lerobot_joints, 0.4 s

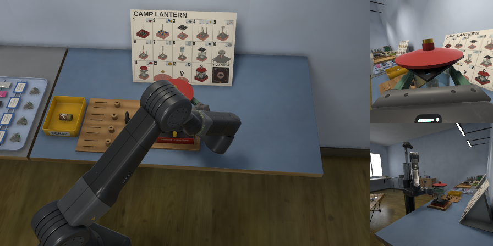R joints 29 64 68 88 92 48, 646 -68 949, 43 90 0, 90 -43 -1, 88. Torso joints 462. Camera -192 -496 2067, 55 26 -80, 39 -92 -3
{"j1.pos": 28.6, "j2.pos": 64.0, "j3.pos": 67.7, "j4.pos": 88.1, "j5.pos": 92.2, "j6.pos": 48.4, "grip.pos": 80, "t1.pos": 462.3}

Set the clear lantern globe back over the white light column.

{"j1.pos": 28.6, "j2.pos": 64.8, "j3.pos": 67.4, "j4.pos": 88.1, "j5.pos": 92.3, "j6.pos": 47.9, "grip.pos": 71, "t1.pos": 462.4}
